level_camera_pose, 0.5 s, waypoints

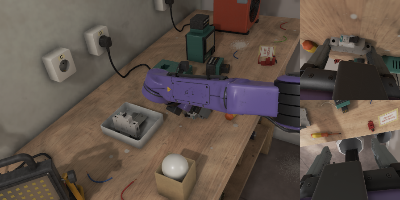R 261 278 846, 0 100 0, 56 0 83, 94. L 69 554 672, 46 77 45, -69 0 72, 83. Camera 574, -8 60 80, 99 13 0
R565569462500600500556500583094 L517638418546577545431500572083

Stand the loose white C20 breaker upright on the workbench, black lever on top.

L518631419532590528435500576070
